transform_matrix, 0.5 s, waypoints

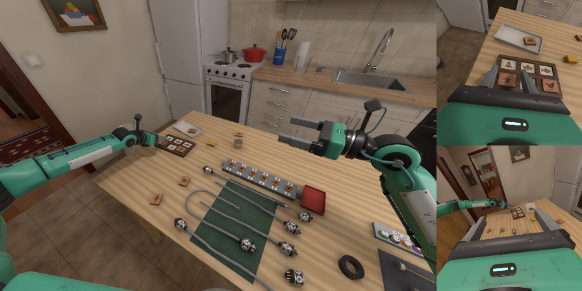R 524 -135 324, 44 89 -7, 89 -45 -8, 110. L 764 406 63, 80 -28 -54, -33 -94 0, 52. Camera 139 12 572, 76 10 -65, 13 -99 0
right matrix: 0.104 0.891 0.443 0.524 0.028 -0.448 0.894 -0.135 0.994 -0.080 -0.072 0.324; gripper: 0.110
left matrix: 0.506 -0.329 0.797 0.764 -0.179 -0.944 -0.276 0.406 0.844 -0.003 -0.537 0.063; gripper: 0.052

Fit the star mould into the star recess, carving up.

right matrix: 0.103 0.891 0.443 0.524 0.028 -0.448 0.894 -0.135 0.994 -0.080 -0.071 0.324
left matrix: 0.510 -0.330 0.795 0.764 -0.186 -0.944 -0.272 0.405 0.840 -0.009 -0.543 0.032
